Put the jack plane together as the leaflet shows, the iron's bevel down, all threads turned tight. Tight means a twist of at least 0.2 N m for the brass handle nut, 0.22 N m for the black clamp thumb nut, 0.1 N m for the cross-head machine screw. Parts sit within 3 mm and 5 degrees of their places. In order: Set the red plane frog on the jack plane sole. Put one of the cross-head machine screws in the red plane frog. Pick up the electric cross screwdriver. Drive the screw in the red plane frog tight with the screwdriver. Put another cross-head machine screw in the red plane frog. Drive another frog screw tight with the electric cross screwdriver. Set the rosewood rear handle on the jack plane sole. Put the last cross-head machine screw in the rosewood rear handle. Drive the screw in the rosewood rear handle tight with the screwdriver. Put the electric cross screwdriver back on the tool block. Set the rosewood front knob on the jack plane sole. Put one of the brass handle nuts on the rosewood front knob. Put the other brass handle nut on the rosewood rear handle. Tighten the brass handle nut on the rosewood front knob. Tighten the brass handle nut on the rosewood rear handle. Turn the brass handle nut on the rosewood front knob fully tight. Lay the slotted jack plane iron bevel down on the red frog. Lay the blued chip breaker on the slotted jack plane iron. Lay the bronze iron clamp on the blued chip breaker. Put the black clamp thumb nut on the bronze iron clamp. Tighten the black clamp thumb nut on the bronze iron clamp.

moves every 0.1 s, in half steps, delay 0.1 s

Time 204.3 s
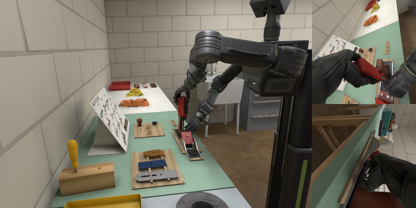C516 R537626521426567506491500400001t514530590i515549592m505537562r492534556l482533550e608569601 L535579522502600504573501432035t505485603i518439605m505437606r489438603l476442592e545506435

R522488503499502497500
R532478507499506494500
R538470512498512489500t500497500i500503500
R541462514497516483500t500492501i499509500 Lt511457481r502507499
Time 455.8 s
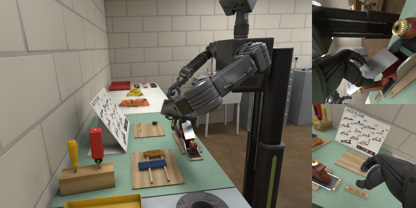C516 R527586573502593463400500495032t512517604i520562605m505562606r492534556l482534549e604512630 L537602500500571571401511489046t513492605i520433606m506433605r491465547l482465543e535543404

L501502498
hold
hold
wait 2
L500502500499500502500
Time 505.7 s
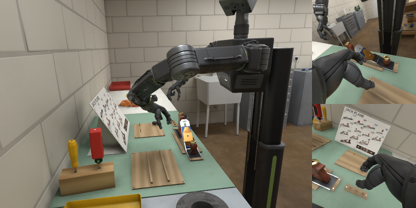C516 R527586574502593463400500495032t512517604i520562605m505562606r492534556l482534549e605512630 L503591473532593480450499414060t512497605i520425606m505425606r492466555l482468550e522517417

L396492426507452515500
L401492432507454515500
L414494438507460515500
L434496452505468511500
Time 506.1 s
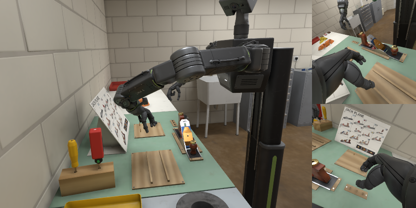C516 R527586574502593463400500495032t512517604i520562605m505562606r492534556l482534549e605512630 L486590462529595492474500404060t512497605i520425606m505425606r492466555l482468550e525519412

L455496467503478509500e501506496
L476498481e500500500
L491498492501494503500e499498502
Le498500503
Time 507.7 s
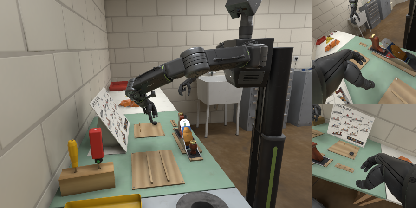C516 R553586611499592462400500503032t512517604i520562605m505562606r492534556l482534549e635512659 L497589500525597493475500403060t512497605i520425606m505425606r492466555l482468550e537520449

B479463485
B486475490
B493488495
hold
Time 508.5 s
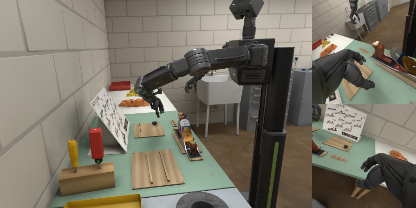C516 R563586622498593462400500506032t512517604i520562605m505562606r492534556l482534549e647512670 L503590513525596493472500404060t512497605i520425606m505425606r492466555l482468550e542520462

hold
hold
hold
L499504504500496500500t500499500i500501500m500502500
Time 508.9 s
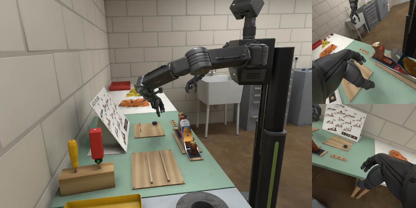C516 R563586623498593462400500506032t512517604i520562605m505562606r492534556l482534549e647512670 L503590514525597493472500404060t512497605i520425606m505425606r492466555l482468550e542520462

L500506514501490503500t500496500i500504500m500505500
L497514532498480506500
L494520547497470508500t500496500i500504500e503516499
L491528562497460508500t500499500i500499500e501528503
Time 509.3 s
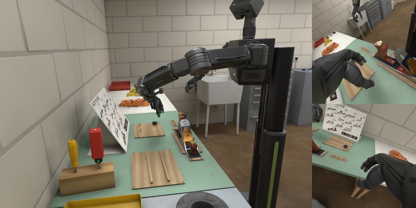C516 R563586623498593462400500506032t512517604i520562605m505562606r492534556l482534549e647511670 L502592518524597494480499402052t512494605i520429606m505429606r492466555l482468550e542520462

L488532570498456511500t501491500i500504500m500505499r500500499l500499499e498530506
L488534574498454511500t500499500i500501500m500501500r500500501l500499500e495520514
L487532576498452513500t501494499i500503499m500504499r500501500e495506518
L487532576498452513500t500502500i500500499m500498500r500500501l500500501e490498529
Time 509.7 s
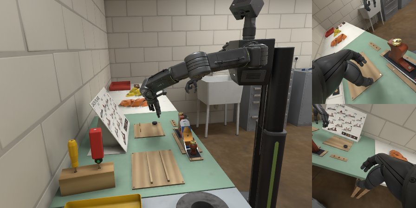C516 R563586623498593462400500506032t512517604i520562605m505562606r492534556l482534549e647512670 L500597529520598497505496400045t513490605i520431605m505432605r492466555l482467550e542524464

L489534575498452513500e486494539
L489534575499452512500i500499500e484488547
L488534577499452512500
L488532577499452512500
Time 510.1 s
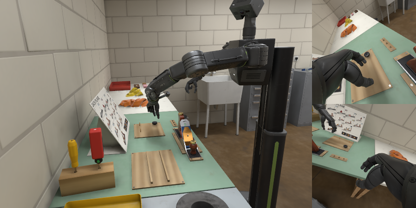C516 R563586623498593462400500506032t512517604i520562605m505562606r492534556l482534549e647512670 L497603542515599500531495405048t513491605i520430605m505430605r492466556l482467550e539522471

L487534576496452512500e481470594
L487534576496452512500e486462612
L488532574496454512500e492456635
L491528566496460512500e499464633
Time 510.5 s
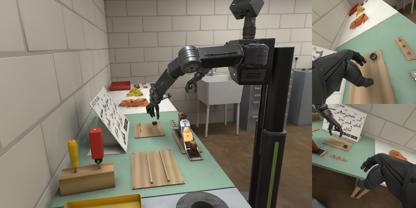C516 R563586623498593462400500506032t512517604i520562605m505562606r492534556l482534549e647511670 L495609554509600501555496416048t513491605i520430605m505430605r492466556l482467550e537517487

Re499504502 L492522558498466511500e504482607
L492518550499470509500e502514564
L493518549499470509500e503546531
L490520549499468509500e504564515
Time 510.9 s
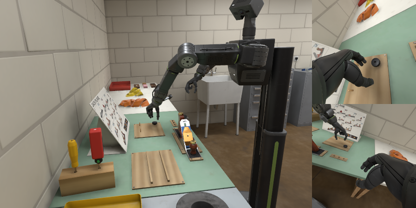C516 R563586623498593462400500506032t512517604i520562605m505562606r492534556l482534549e647512670 L494613563505600500569497427048t513491605i520430605m505430605r492466556l482467550e537517500

L490518542499470509500e505566511
L490512532500476507500e506554509
L495508518
hold
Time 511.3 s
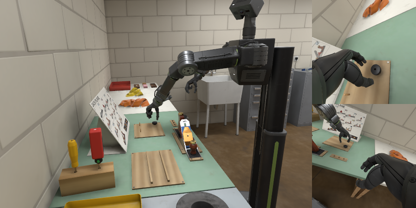C516 R563586623498593462400500506032t512517604i520562605m505562606r492534556l482534549e647511670 L492615569501600500578499438048t513491605i520430605m505430605r492466556l482467550e538526501

hold
hold
hold
hold
hold
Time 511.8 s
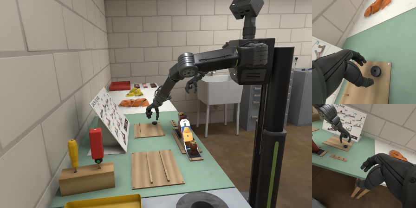C516 R563586623498593462400500506032t512517604i520562605m505562606r492534556l482534549e646511670 L492616569500600500579500438048t513491605i520430605m505430605r492466556l482467550e538526501

hold
hold
hold
L503496495
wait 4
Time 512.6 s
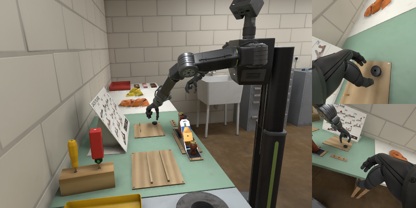C516 R563586623498593462400500506032t512517604i520562605m505562606r492534556l482534549e647511670 L492615569500600500579500438048t513491605i520430605m505430605r492466556l482467550e538526501

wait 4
L505508503
L509518508e504526508
L514530515e508544506
L516536516e510554507
L512538511e512554504
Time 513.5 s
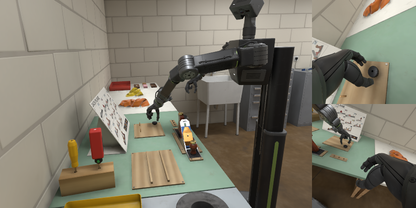C516 R563586623498593462400500506032t512517604i520562605m505562606r492534556l482534549e647511670 L493619571501600500579499438048t513491605i520430605m505430605r492466556l482467550e539531502

L508534503501500503500e511546502
L504526501e510538500
L504516498e507528497
L502508497e505518496
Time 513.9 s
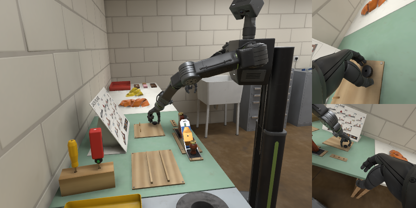C516 R563586623498593462400500506032t512517604i520562605m505562606r492534556l482534549e647511670 L494624572500600500579500438048t513491605i520430605m505430605r492466556l482467550e540538502

L502504497
L501500498500500500500
hold
hold
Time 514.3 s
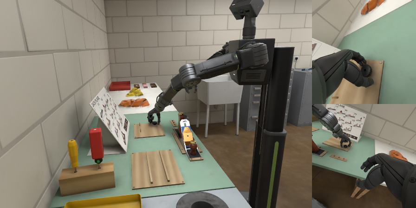C516 R563586623498593462400500506032t512517604i520562605m505562606r492534556l482534549e647511670 L494625572500600500579500438048t513491605i520430605m505430605r492466556l482467550e540539501

hold
L502498497
Lt500495500i500505501m500505500
hold
Li500505500m500505500
Lt500496500i500505500m500505500
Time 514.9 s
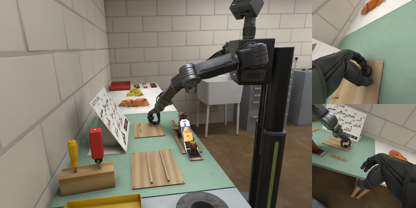C516 R563586623498593462400500506032t512517604i520562605m505562606r492534556l482534549e647511670 L494625572500600500579500438040t513487605i520434606m505435605r492466556l482467550e540539501

Lt500496500i500506500m500505500
Lt500496500i500505500m500505500
Lt500495500i500506500m500505500
Lt500495500i500506500m500505500
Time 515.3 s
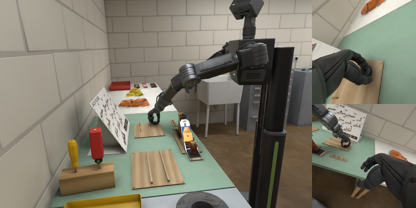C516 R563586623498593462400500506032t512517604i520562605m505562606r492534556l482534549e647511670 L494625572500600500579500438031t513483605i520440606m505440605r492466556l482467550e540539501

Lt500498500i500502500m500501500
Lt500492498i499503499m500502499r500500499l500500499
Lt501486497i499505498m500505498r500500497l500500498
Lt501483496i499507498m500507498l501500498
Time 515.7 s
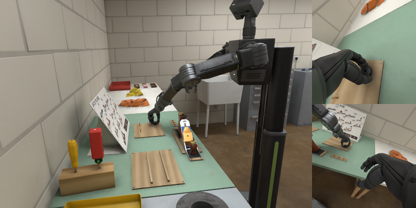C516 R563586623498593462400500506032t512517604i520562605m505562606r492534556l482534549e647511670 L494625572500600500579500438028t513482605i520442606m505441605r492466555l482467550e540539501

Lt501485496i499508498m500507497l501500498
Lt501484496i499509498m500509497r500500498l501500498
Lr500500498l500500498
Lr500500498l500500498
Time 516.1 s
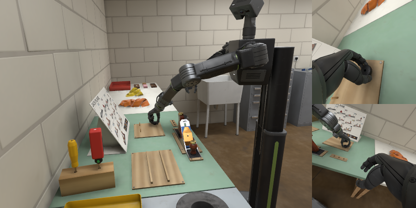C516 R563586623498593462400500506032t512517604i520562605m505562606r492534556l482534549e647511670 L494625572500600500579500438027t513481604i520442605m505442605r492466552l483467547e540539501

hold
Lr500500498l500500498
hold
L502492497
L502482497t502484496r500499498l500499498e499498487
L505464489503498499500e493492471
L506448477504496498500e491480450
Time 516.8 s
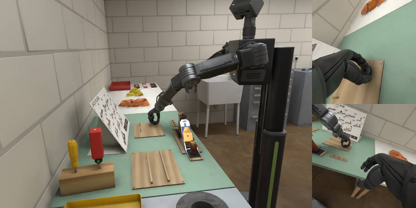C516 R563586623498593462400500506032t512517604i520562605m505562606r492534556l482534549e647511670 L494623572500600500579500438027t513481605i520442605m505442605r492466549l482466544e540538500

L512432450509492497500e487466420
L518424420513486495500t501484496m499508498r499499499l500499500
L527424394517480492500
L531428378521476490500
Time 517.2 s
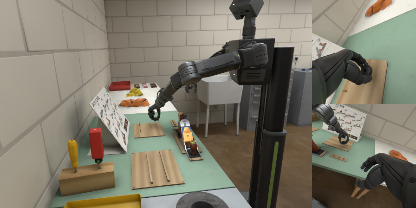C516 R563586623498593462400500506032t512517604i520562605m505562606r492534556l482534549e647511670 L496613564501600505582502443027t513481605i520442605m505442605r492465548l482465543e539533484

L536440367524472490500
L538452361527468489500e548486342
L541466356527464489500e565494346
L541472353527462489500e578498355
